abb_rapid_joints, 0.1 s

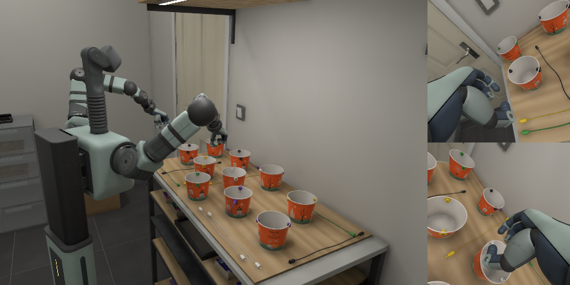R joints 153 43 46 115 52 -10 -16, 502 -190 213, 0 17 -99, 100 0 0, 14, tips 14 21 90, 14 58 92, 5 36 62, -8 33 55. L joints 162 35 32 116 38 -13 -12, 502 189 216, 0 -18 -98, -100 1 0, 14, tips 14 -21 91, 14 -58 92, 5 -37 62, -9 -34 55. Torso joints 705. Base. Camera -488 -1075 677, 70 64 -32, 68 -73 2
T_ROB_R: MoveAbsJ [153.0,42.7,46.3,115.1,51.9,-9.5,-16.1], vmax, fine, tool0;
T_ROB_R: g_MoveTo 13.8;
T_ROB_R: Set_thumb [13.9,20.5,90.4];
T_ROB_R: Set_index [14.1,57.7,91.6];
T_ROB_R: Set_middle [5.2,36.2,61.7];
T_ROB_R: Set_ring [-8.2,33.4,54.9];
T_ROB_L: MoveAbsJ [161.6,35.2,31.8,116.1,38.1,-12.6,-12.1], vmax, fine, tool0;
T_ROB_L: g_MoveTo 13.7;
T_ROB_L: Set_thumb [14.3,-21.0,90.6];
T_ROB_L: Set_index [14.1,-57.9,91.7];
T_ROB_L: Set_middle [5.3,-36.6,62.2];
T_ROB_L: Set_ring [-8.6,-33.9,55.4];
Set_torso [705.0];
Set_base [0.0,0.0,0.0];

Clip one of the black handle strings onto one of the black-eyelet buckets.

T_ROB_R: MoveAbsJ [153.1,42.8,46.2,115.2,51.9,-9.5,-16.1], vmax, fine, tool0;
T_ROB_R: g_MoveTo 13.6;
T_ROB_R: Set_thumb [13.9,20.4,90.8];
T_ROB_R: Set_index [14.3,58.2,91.3];
T_ROB_R: Set_middle [5.2,36.3,61.2];
T_ROB_R: Set_ring [-8.2,33.3,54.4];
T_ROB_L: MoveAbsJ [161.7,35.1,31.8,116.2,38.1,-12.6,-12.0], vmax, fine, tool0;
T_ROB_L: g_MoveTo 13.4;
T_ROB_L: Set_thumb [14.4,-20.7,90.8];
T_ROB_L: Set_index [14.3,-58.0,91.2];
T_ROB_L: Set_middle [5.3,-36.6,62.3];
T_ROB_L: Set_ring [-8.6,-33.9,55.5];
Set_base [7.5,31.5,5.6];
